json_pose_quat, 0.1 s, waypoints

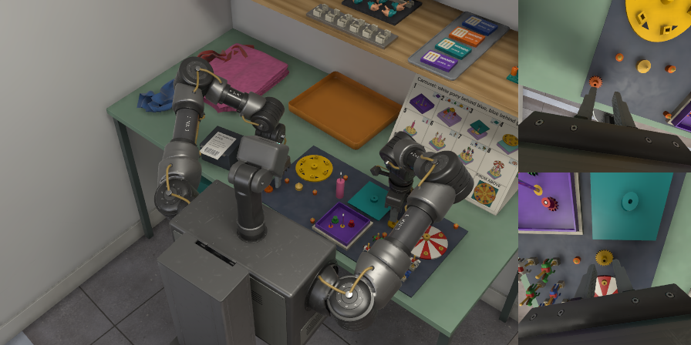R 577 -112 58, 0 0 -100, 98 17 0, 30. L 468 271 61, 0 0 -100, 7 -100 0, 29. Base. Camera -653 -635 1566, 53 46 -71, 61 -79 -5
{"right": {"position": [0.577, -0.112, 0.058], "rotation": [0.001, 0.643, 0.766, 0.000], "gripper": 0.030}, "left": {"position": [0.468, 0.271, 0.061], "rotation": [0.001, 0.999, 0.038, 0.000], "gripper": 0.029}, "base": [0.000, 0.000, 0.000]}

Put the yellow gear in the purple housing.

{"right": {"position": [0.577, -0.113, 0.058], "rotation": [0.000, 0.647, 0.763, 0.001]}, "left": {"position": [0.467, 0.287, 0.060], "rotation": [0.002, 1.000, 0.005, 0.000]}, "base": [0.000, 0.000, -0.001]}
